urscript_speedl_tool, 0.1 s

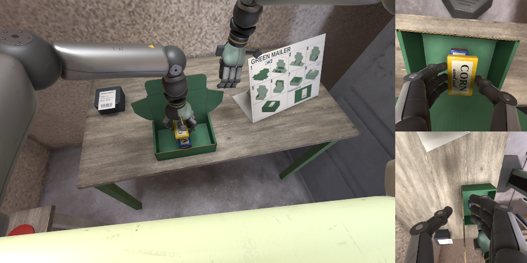R 97 480 520, -16 99 -5, 19 -2 -98, 34, tips 0 -26 145, 23 25 146, 0 25 147, -23 25 146. L -69 616 400, 0 100 0, -98 0 -18, 49, tips 0 34 145, 23 -33 147, 0 -33 146, -23 -33 147. Base. Head -6 58. Camera 1541, 0 85 52, 100 0 0

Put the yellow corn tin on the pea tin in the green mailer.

speedl(in_tool([0.004, 0.000, 0.000, 0.00, 0.00, 0.00]), a=5) # right
rq_move(186) # right
set_thumb([0.000, 0.000, 0.000]) # right
set_index([0.000, 0.000, 0.000]) # right
set_middle([0.000, 0.000, 0.000]) # right
set_ring([0.000, 0.000, 0.000]) # right
speedl(in_tool([-0.002, -0.010, 0.183, 0.00, 0.00, 0.00]), a=5) # left
rq_move(186) # left
set_thumb([0.000, 0.000, 0.000]) # left
set_index([0.000, 0.000, 0.000]) # left
set_middle([0.000, 0.000, 0.000]) # left
set_ring([0.000, 0.000, 0.000]) # left
set_base([0.000, 0.000, 0.00])
set_head([0.00, 0.00])
